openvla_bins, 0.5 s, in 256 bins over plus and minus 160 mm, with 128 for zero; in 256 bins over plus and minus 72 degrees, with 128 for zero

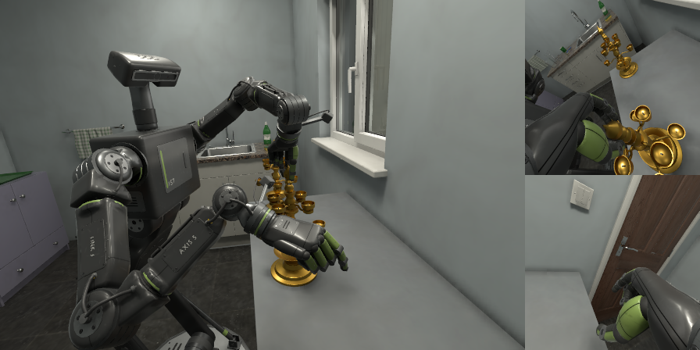R 123 178 507, 53 80 30, 72 -23 -65, 41, tips 15 8 124, 15 85 125, 6 43 74, -10 40 66, -22 39 60. L 80 -2 783, 8 95 29, 24 26 -93, 34, tips 15 -22 124, 23 -71 125, 6 -71 125, -10 -40 66, -22 -39 59. Base. Camera 572, -8 -96 -28

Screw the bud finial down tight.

128 128 128 128 128 128 109 128 128 128 128 128 128 128 128 128 128 128 128 128 128 128 128 127 127 128 127 128 90 128 128 128 128 128 128 128 128 128 128 128 128 128 128 128 128 128 128
